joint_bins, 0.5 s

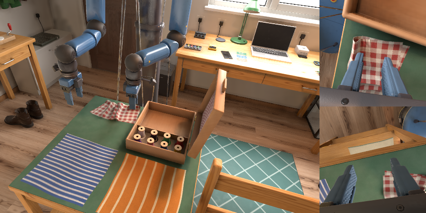R joints -7 6 90 -1 -97 -80, 462 -182 863, 0 0 -100, -100 5 0, 60. L joints -22 -5 97 1 -93 -60, 374 78 840, 0 -1 -100, 99 14 0, 33. Torso joints 781. Base. Camera 1122 377 1465, -77 -17 -62, -28 96 8

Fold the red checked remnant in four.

91 122 128 128 134 180 88 135 143 106 128 134 145 90 128 128 128 128
